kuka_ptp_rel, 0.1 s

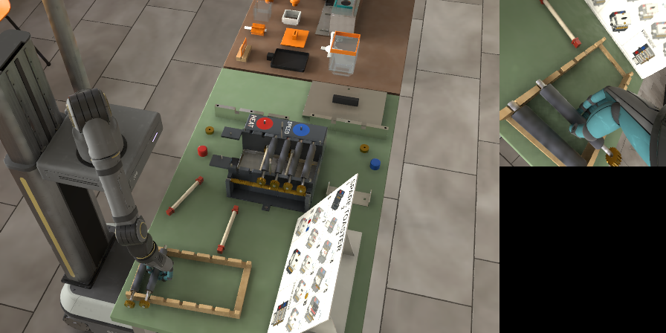R joints 52 41 0 109 30 25 -83, 321 -285 39, -38 -3 -93, 92 6 -38, 17, tips 13 24 105, 18 53 105, 3 53 105. Torso joints 589. Base. Camera 823 -992 1458, -19 61 -77, 96 26 -3

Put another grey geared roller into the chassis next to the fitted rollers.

PTP_REL {A1 -1.60, A2 -4.07, A3 -1.31, A4 0.96, A5 -1.50, A6 2.90, A7 2.48}
GRIP(1.6)
SET_thumb({thumb_x -0.8, thumb_y 0.4, thumb_z -1.0})
